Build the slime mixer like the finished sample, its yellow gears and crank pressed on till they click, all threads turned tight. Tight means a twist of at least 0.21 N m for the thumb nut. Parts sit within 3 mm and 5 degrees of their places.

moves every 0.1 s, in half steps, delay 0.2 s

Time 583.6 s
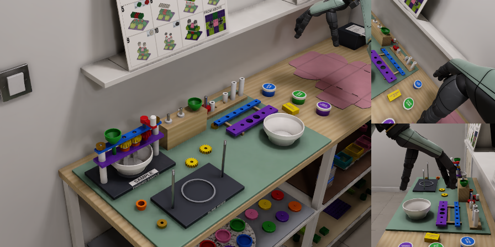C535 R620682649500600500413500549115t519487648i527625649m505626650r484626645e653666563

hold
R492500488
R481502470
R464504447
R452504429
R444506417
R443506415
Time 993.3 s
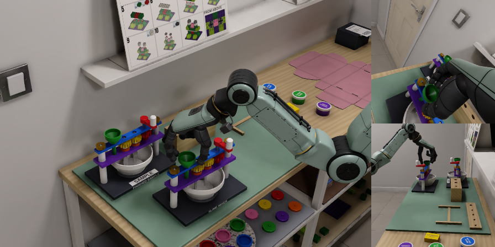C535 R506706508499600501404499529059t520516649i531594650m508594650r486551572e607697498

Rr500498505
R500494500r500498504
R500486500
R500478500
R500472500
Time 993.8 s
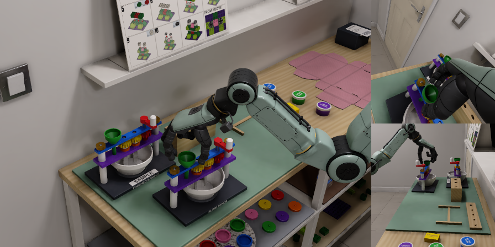C535 R505704508499600501404499529060t520516649i531595650m508596650r486548579e606697498

R507468507500502500500
R518466521501506502500
R535468544503512505500
R552474566505518508500
R561480577505522508500
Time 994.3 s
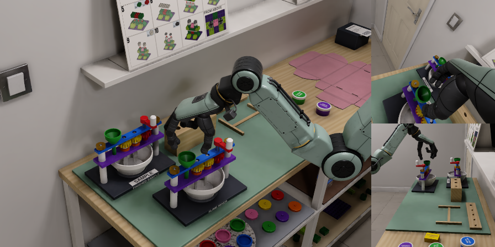C535 R509696513497600502406496534060t520516649i531595650m508596650r486548579e605697499

R565482579505524508500
R563482581508524509500
R563482581508524509500
R564482582507524507500
R564482582505524508500
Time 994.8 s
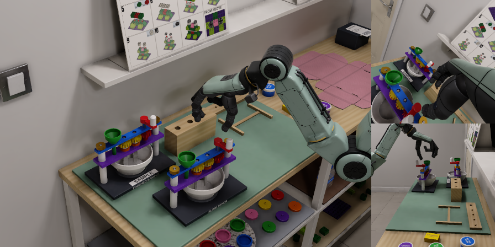C535 R526690535488599509416485553060t520516649i531595650m508596650r486548579e617701503

R563482581506524510500
R560484576508524509500
R551486565507520507500
R537488547505514504500
R522494526504510502500
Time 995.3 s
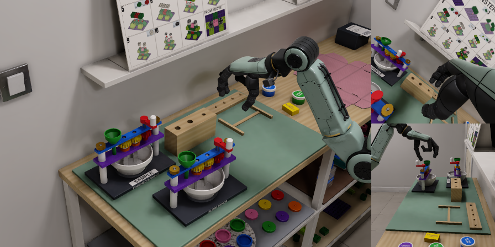C535 R543685556482597517431475568060t520516649i531595650m508596650r486548579e627703505

R508500512
hold
hold
hold
hold
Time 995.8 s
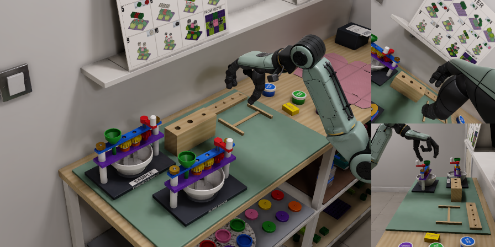C535 R545685560482596519434473570060t520516649i531595650m508596650r486548579e628703505

hold
hold
hold
hold
hold
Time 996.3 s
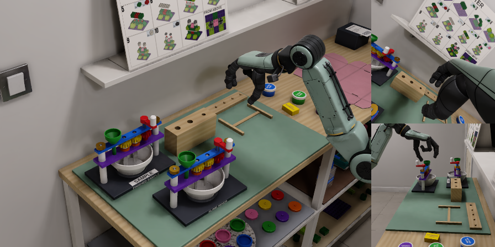C535 R545685560482596519434473570060t520516649i531595650m508596650r486548579e628703505

hold
hold
hold
hold
hold
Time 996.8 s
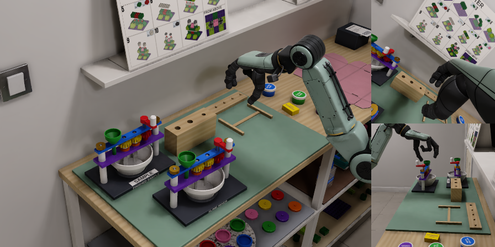C535 R545685560482596519434473570060t520516649i531595650m508596650r486548579e628703505

done
